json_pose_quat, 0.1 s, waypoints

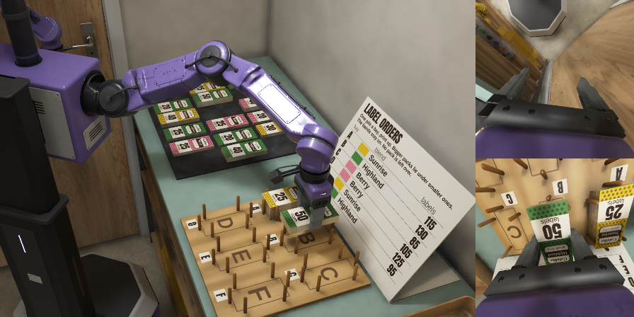R -46 -793 954, -1 0 -100, 79 61 -1, 57. L 310 130 935, 0 0 -100, 26 97 0, 94. Base. Camera -955 -916 1831, 75 25 -62, 32 -95 0
{"right": {"position": [-0.046, -0.793, 0.954], "rotation": [0.002, -0.440, -0.898, 0.003], "gripper": 0.057}, "left": {"position": [0.310, 0.130, 0.935], "rotation": [0.001, -0.129, -0.992, 0.000], "gripper": 0.094}, "base": [0.000, 0.000, 0.000]}

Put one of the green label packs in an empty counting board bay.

{"right": {"position": [-0.046, -0.793, 0.939], "rotation": [-0.001, -0.438, -0.899, -0.001], "gripper": 0.047}, "left": {"rotation": [0.002, -0.127, -0.992, 0.000]}, "base": [0.001, 0.000, 0.000]}
